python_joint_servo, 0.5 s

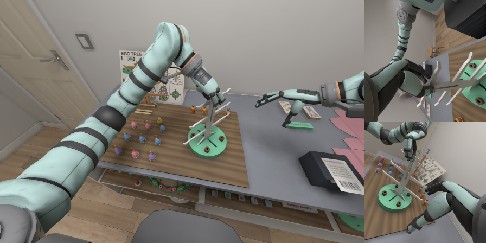R joints 52 81 -29 109 134 -67 7, 471 -224 231, -6 32 -94, 64 74 21, 81, tips 13 -10 103, 20 89 104, 6 90 105. L joints 75 27 -26 93 130 -110 -32, 469 -27 268, 33 -34 -88, 66 75 -4, 18, tips 13 -24 105, 20 -55 105, 5 -54 105. Torso joints 244. Base. Head 10 41. Camera 142 13 518, 66 13 -74, 16 -99 -2
right.servo_j([0.908, 1.422, -0.508, 1.904, 2.347, -1.167, 0.122])
right.gripper.move(0.081)
right.move_thumb(0.013, -0.010, 0.103)
right.move_index(0.020, 0.089, 0.104)
right.move_middle(0.006, 0.090, 0.105)
left.servo_j([1.313, 0.463, -0.448, 1.623, 2.268, -1.920, -0.550])
left.gripper.move(0.018)
left.move_thumb(0.013, -0.024, 0.105)
left.move_index(0.020, -0.055, 0.105)
left.move_middle(0.005, -0.054, 0.105)
torso.move(0.244)
base.move(0.000, 0.000, 0.000)
head.move(0.167, 0.709)

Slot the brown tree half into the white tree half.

right.servo_j([0.908, 1.423, -0.508, 1.905, 2.347, -1.166, 0.123])
right.move_middle(0.005, 0.090, 0.105)
left.servo_j([1.352, 0.517, -0.446, 1.665, 2.309, -1.913, -0.478])
left.gripper.move(0.023)
left.move_thumb(0.013, -0.022, 0.105)
left.move_index(0.020, -0.057, 0.105)
left.move_middle(0.005, -0.057, 0.105)
